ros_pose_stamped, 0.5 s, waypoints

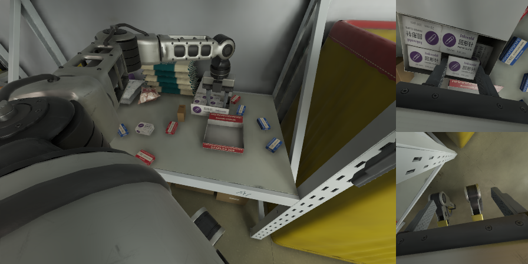R 330 -87 728, 0 0 -100, 0 -100 0, 110. L 498 375 566, 0 0 -100, 54 -84 0, 55. Base. Head 47 46. Camera 96 59 920, 48 51 -72, 73 -69 0
right_pose: {position: {x: 0.3303, y: -0.0870, z: 0.7280}, orientation: {x: 1.000, y: 0.000, z: 0.000, w: 0.000}}
right_gripper: {position: 0.1100}
left_pose: {position: {x: 0.4977, y: 0.3753, z: 0.5657}, orientation: {x: 0.959, y: 0.282, z: 0.000, w: 0.000}}
left_gripper: {position: 0.0546}
base: {forward: 0.0000, left: 0.0000, turn_left: 0.000}
head: {pan: 0.814, tilt: 0.799}

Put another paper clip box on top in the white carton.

right_pose: {position: {x: 0.3302, y: -0.0871, z: 0.7280}, orientation: {x: 1.000, y: 0.000, z: 0.000, w: 0.000}}
left_pose: {position: {x: 0.4977, y: 0.3753, z: 0.5617}, orientation: {x: 0.961, y: 0.275, z: 0.000, w: 0.000}}
left_gripper: {position: 0.0646}
base: {forward: -0.0003, left: 0.0000, turn_left: 0.000}
